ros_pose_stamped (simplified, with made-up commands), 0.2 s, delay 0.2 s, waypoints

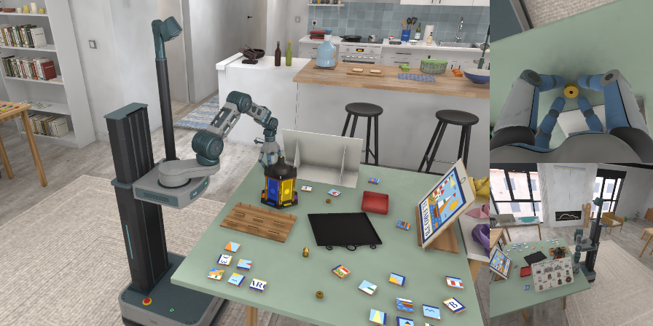R 366 516 822, 6 -2 -100, 85 53 4, 39, tips 0 -29 157, 29 0 157, 0 29 157, -29 0 157. Base. Camera 950 -1283 1801, -34 82 -45, 92 38 0
pose: {position: {x: 0.3663, y: 0.5163, z: 0.8225}, orientation: {x: 0.484, y: 0.875, z: 0.008, w: 0.030}}
gripper: {position: 0.0391}
thumb: {thumb_x: 0.0000, thumb_y: -0.0291, thumb_z: 0.1572}
index: {index_x: 0.0295, index_y: 0.0000, index_z: 0.1572}
middle: {middle_x: 0.0000, middle_y: 0.0290, middle_z: 0.1571}
ring: {ring_x: -0.0295, ring_y: 0.0000, ring_z: 0.1575}
base: {forward: 0.0000, left: 0.0000, turn_left: 0.000}

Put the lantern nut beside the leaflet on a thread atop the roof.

pose: {position: {x: 0.3664, y: 0.5158, z: 0.8186}, orientation: {x: 0.484, y: 0.875, z: 0.008, w: 0.029}}
gripper: {position: 0.0392}
thumb: {thumb_x: 0.0000, thumb_y: -0.0290, thumb_z: 0.1570}
index: {index_x: 0.0285, index_y: 0.0000, index_z: 0.1572}
middle: {middle_x: 0.0000, middle_y: 0.0293, middle_z: 0.1570}
ring: {ring_x: -0.0291, ring_y: 0.0000, ring_z: 0.1570}
base: {forward: 0.0001, left: 0.0000, turn_left: 0.000}
